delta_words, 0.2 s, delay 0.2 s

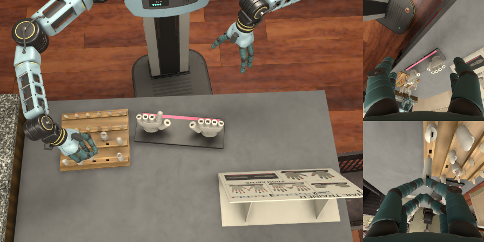R -313 1293 383, 51 86 -9, -7 15 99, 0, tips 18 -7 130, 19 9 130, -19 4 130, -19 -5 130. L 167 1169 686, -19 96 -18, 71 0 -71, 112, tips 19 66 131, 19 -66 131, -19 -66 131, -19 66 131. Base. Camera 1445, 0 93 36, 100 0 0

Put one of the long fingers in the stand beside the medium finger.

R up 7 tipaway 0t500527482i500461469m500463468r500536469 L right 0 B500500500
